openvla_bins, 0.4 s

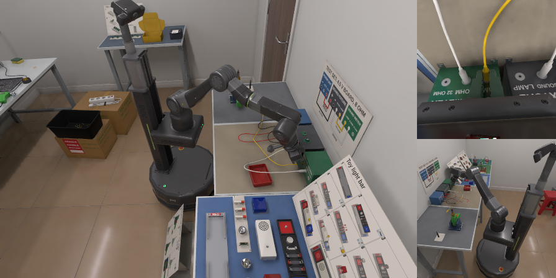R 418 109 1091, 50 64 59, 0 -68 73, 10. Base. Camera 1699, -6 -73 -68

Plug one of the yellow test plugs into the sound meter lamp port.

129 127 128 128 128 128 61 128 128 128
